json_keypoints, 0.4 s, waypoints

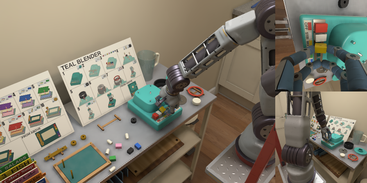R 704 150 93, 31 -19 -93, 95 6 31, 21, tips 19 -19 147, 18 18 147, -18 7 143, -18 -7 143. Base. Camera 139 881 924, 56 -54 -63, -68 -73 2
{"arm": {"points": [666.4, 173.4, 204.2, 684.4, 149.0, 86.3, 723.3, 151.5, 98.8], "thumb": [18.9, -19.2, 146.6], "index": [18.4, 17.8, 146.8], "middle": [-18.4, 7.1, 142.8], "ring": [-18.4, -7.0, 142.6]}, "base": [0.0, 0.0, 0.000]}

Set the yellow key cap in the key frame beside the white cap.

{"arm": {"points": [665.9, 173.1, 194.9, 690.8, 149.2, 79.3, 715.8, 150.8, 87.3], "thumb": [17.9, -10.2, 143.8], "index": [18.4, 5.9, 142.9], "middle": [-18.4, 8.3, 143.1], "ring": [-18.4, -8.1, 142.9]}, "base": [0.1, 0.0, 0.000]}
